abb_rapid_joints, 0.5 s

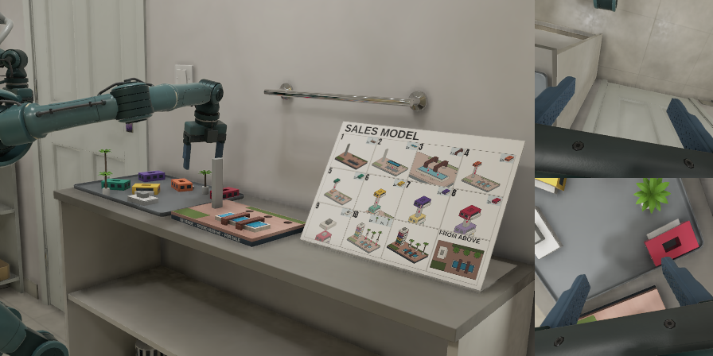R joints 108 46 -107 65 -67 86 -59, 572 -331 918, 5 20 -98, 97 -25 -1, 86. L joints -15 125 35 126 -54 82 -131, 324 262 985, 0 0 -100, 0 100 0, 110. Torso joints 271. Base. Camera -483 -1540 1216, 72 66 -21, 68 -74 2
T_ROB_R: MoveAbsJ [107.6,46.2,-107.1,64.6,-67.1,85.6,-58.8], vmax, fine, tool0;
T_ROB_R: g_MoveTo 86.2;
T_ROB_L: MoveAbsJ [-15.1,125.1,34.6,126.0,-53.6,82.1,-131.3], vmax, fine, tool0;
T_ROB_L: g_MoveTo 110.0;
Set_torso [270.7];
Set_base [0.0,0.0,0.0];

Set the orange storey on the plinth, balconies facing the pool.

T_ROB_R: MoveAbsJ [101.1,31.4,-103.4,58.4,-65.8,76.5,-46.0], vmax, fine, tool0;
Set_base [0.0,-0.2,0.0];
